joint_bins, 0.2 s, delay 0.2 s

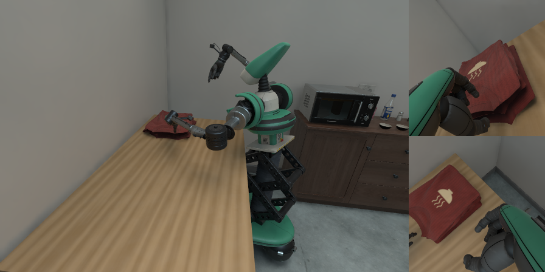R joints 127 27 -71 93 104 -96 114, 462 36 1166, -22 64 -73, 76 -36 -54, 27, tips 15 18 124, 15 76 125, 6 43 74, -10 40 66, -21 39 59. L joints 129 108 -119 115 126 -42 -52, 472 352 893, 30 -28 -91, -69 60 -41, 25, tips 15 -19 124, 15 -74 126, 6 -44 74, -10 -40 66, -21 -39 60. Torso joints 165. Base. Camera -498 1199 1434, 59 -69 -42, -75 -66 4

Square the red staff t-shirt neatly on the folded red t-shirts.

128 128 128 128 128 128 128 72 128 128 128 128 128 128 128 128 128 128 128 128 128 128 128 128 127 131 128 128 126 131 70 128 128 128 128 127 128 128 128 128 128 128 128 128 128 128 128 128 128 128
